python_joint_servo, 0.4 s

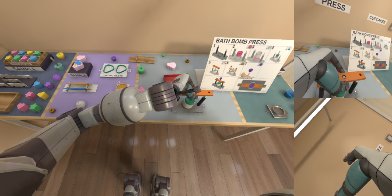R joints 40 51 45 133 73 -62 91, 528 -435 654, 63 78 5, 76 -62 20, 119, tips 21 -14 152, 30 130 154, 6 130 155. L joints 59 22 -64 133 10 -77 98, 512 -198 147, 4 -71 -71, -100 -4 -2, 13, tips 23 -35 153, 24 -82 154, 9 -55 78. Torso joints 467. Base. Head 4 59. Camera 191 5 591, 52 4 -85, 8 -100 0
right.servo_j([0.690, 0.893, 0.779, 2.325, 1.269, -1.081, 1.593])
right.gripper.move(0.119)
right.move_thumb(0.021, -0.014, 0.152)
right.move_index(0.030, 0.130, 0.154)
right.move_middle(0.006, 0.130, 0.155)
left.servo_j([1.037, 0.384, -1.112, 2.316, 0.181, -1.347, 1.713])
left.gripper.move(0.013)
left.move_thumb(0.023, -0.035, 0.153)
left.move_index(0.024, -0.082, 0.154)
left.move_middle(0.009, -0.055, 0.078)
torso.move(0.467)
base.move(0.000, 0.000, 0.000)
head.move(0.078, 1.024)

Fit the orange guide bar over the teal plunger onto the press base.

right.servo_j([0.693, 0.896, 0.779, 2.325, 1.270, -1.081, 1.595])
left.servo_j([1.019, 0.401, -1.131, 2.298, 0.154, -1.303, 1.721])
left.gripper.move(0.000)
left.move_thumb(0.025, -0.052, 0.148)
left.move_index(0.026, -0.065, 0.149)
